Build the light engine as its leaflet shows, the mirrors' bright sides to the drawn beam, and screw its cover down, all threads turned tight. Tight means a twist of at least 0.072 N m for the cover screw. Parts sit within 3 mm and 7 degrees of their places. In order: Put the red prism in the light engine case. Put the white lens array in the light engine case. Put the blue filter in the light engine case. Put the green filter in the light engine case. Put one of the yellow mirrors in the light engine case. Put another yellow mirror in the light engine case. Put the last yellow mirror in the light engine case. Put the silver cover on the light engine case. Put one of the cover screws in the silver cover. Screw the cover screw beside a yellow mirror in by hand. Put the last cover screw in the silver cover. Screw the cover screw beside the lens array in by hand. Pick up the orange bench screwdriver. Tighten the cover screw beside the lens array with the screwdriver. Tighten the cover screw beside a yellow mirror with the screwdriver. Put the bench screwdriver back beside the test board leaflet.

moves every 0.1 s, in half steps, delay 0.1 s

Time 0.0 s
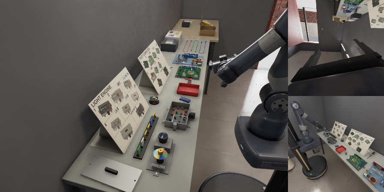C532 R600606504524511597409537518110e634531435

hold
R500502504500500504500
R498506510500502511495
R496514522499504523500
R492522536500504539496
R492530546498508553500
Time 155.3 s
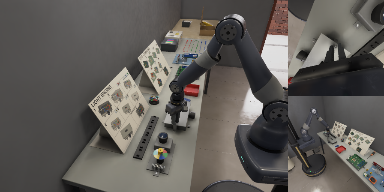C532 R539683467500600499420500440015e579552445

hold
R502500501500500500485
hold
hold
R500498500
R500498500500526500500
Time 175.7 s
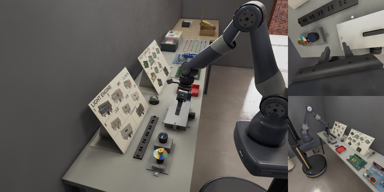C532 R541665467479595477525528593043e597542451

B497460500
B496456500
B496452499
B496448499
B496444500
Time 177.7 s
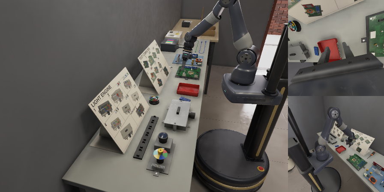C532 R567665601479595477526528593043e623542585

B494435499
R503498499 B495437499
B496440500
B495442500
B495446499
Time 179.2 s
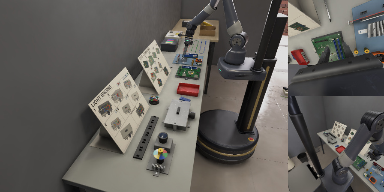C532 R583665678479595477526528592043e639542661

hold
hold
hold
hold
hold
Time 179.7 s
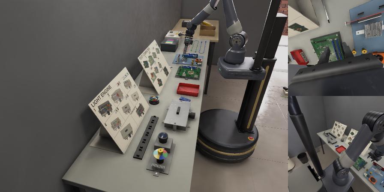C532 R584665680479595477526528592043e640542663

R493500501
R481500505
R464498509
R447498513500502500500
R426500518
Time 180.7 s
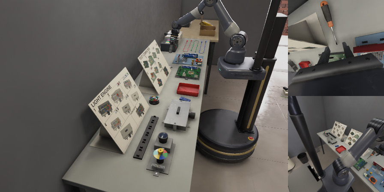C532 R551665687479595478528527592043e623554667

R395502525501502503500
R400506523501504503500
R410520515
R428536508
R453548498
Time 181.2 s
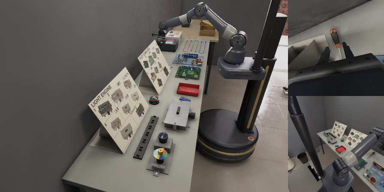C532 R524669693479595478530527591043e607573671

R478550491
R490538492
R496524494
R499510497
hold
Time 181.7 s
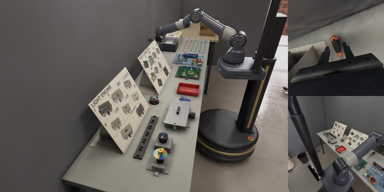C532 R519679691479595479530527591043e600584672

hold
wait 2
R499506497
R496516494
R491530490
R487540488
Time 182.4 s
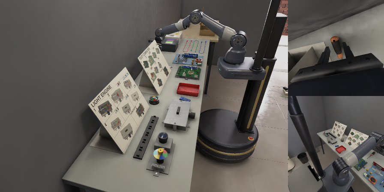C532 R518682690478595479530527591043e600585672

R487544488
R491540490
R495528491
R496520494
R499510497
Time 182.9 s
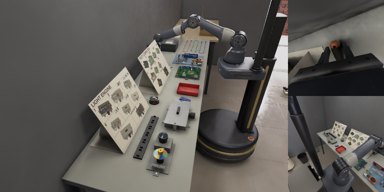C532 R515693687478595479530527591043e596594671

hold
R502498501498500499497
hold
R502498501500500500497
R503498499
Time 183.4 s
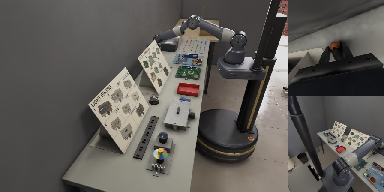C532 R515694687479595478530528591038e595595671

R503498499499500502497
hold
R502498501500500500497
hold
R501498498500500500497
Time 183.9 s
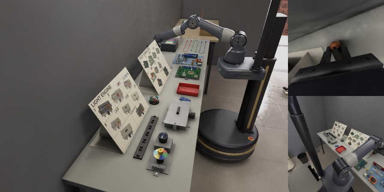C532 R515694687479595478530528591033e596595671

hold
hold
R502498501
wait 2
R506490502
R513478505500498500500
R522458509501498498500
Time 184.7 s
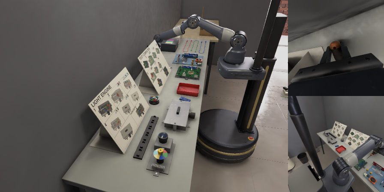C532 R516692687479595478530528591033e596594671

R530442512499498493500
R537430510496496488500
R544422509494494483500
R552424506493494480500
R559428504494494478500
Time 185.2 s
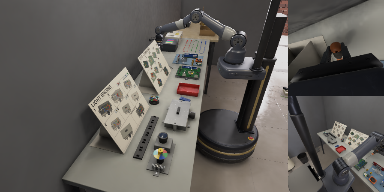C532 R525675690489596474529528591032e601584672

R566436496493494480500
R570442492493494480500
R570452492495494481500
R566462490494494483500
R549476490496496488500
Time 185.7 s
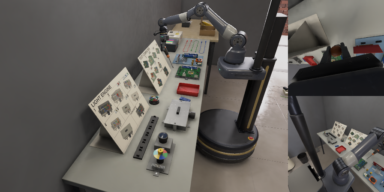C532 R544659689510594469529527592032e609570672

R531486493499498493500
R515492495
R504496500
R502498501498500499500
hold
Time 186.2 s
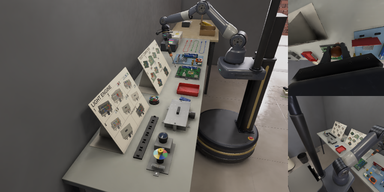C532 R548657688513594468529527592032e610568671

R503498499
R503498499500500500490
R503498499500500500490
R502498501500500500490
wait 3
R503488499
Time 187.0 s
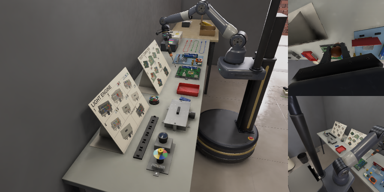C532 R548657689513594468530527591031e610569671

R503474499
R503452499
R503436499
R503416499
R501408496500498500500
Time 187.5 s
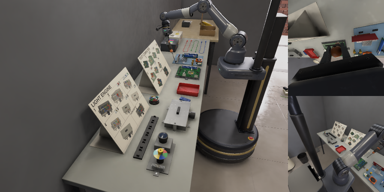C532 R548645688513594468530527591031e612565670

R501406481499494502500
R503412460500490506500
R503440428501482513500
R502470399501474518500
R501490386501472520500
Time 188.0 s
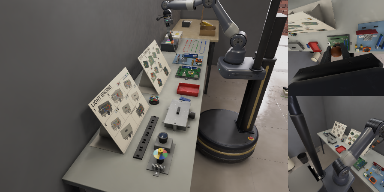C532 R548624673509595470514529595031e621553659

R501496384501470520500
R500498382503468520500
R500498382504470521500
R501498386504470521500
R501498386505470519500
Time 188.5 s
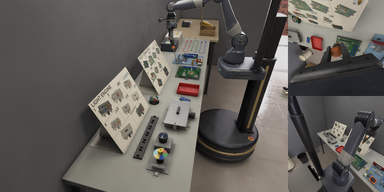C532 R548624644499597474484526595031e628544647

R500498382505468519500
R501498384505470519500
R501498384506470517500
R501498384508468518500
R501498386508470518500
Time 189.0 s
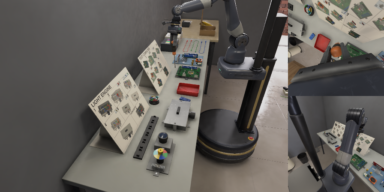C532 R548624611489597478452514587031e635540634

R500496392507472516500
R500496409507476514500
R500498429506480511500
R502498451503486508500
R502498475500492504500
